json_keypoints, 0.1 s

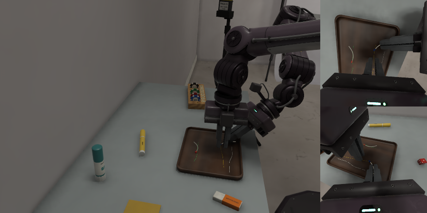R 533 236 20, 72 32 -62, 40 -92 0, 1. L 556 290 34, 0 1 -100, -100 -8 0, 8. Camera 591 947 462, 19 -87 -44, -98 -22 0
{"right": {"points": [446.1, 198.1, 94.2, 528.4, 245.7, 20.2, 537.0, 226.2, 20.3]}, "left": {"points": [556.8, 289.0, 153.7, 542.5, 289.3, 33.7, 570.4, 291.5, 33.7]}}

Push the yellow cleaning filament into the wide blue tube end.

{"right": {"points": [446.6, 198.4, 93.6, 527.8, 247.7, 19.2, 537.9, 224.6, 19.3]}, "left": {"points": [556.2, 291.0, 141.2, 541.5, 289.1, 21.3, 570.3, 292.5, 21.2]}}
